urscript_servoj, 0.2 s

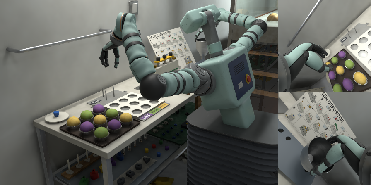R joints 87 133 -63 95 149 -75 1, 441 -547 201, -1 -1 -100, 99 15 -1, 81, tips 14 -17 100, 18 95 101, 3 94 104. L joints 150 122 -84 117 140 -120 72, 417 415 273, -1 1 -100, -100 -8 1, 34, tips 13 -16 104, 20 -63 105, 5 -63 105. Torso joints 92. Base. Camera -373 1251 592, 57 -74 -37, -80 -60 -4
servoj([1.5259, 2.3169, -1.0979, 1.6625, 2.5945, -1.3176, 0.0242]) # right
rq_move(0) # right
set_thumb([0.014, -0.017, 0.100]) # right
set_index([0.018, 0.095, 0.101]) # right
set_middle([0.003, 0.094, 0.104]) # right
servoj([2.6189, 2.1298, -1.4589, 2.0416, 2.4472, -2.0894, 1.2541]) # left
rq_move(147) # left
set_thumb([0.013, -0.016, 0.104]) # left
set_index([0.020, -0.063, 0.105]) # left
set_middle([0.005, -0.063, 0.105]) # left
set_torso([0.092])
set_base([0.000, 0.000, 0.0000])

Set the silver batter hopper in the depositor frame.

servoj([1.4891, 2.2938, -0.9736, 1.7622, 2.5576, -1.3167, 0.1705]) # right
set_thumb([0.012, -0.005, 0.103]) # right
set_index([0.017, 0.081, 0.105]) # right
set_middle([0.004, 0.085, 0.105]) # right
rq_move(146) # left
set_index([0.020, -0.062, 0.105]) # left
set_base([0.000, 0.000, -0.0001])
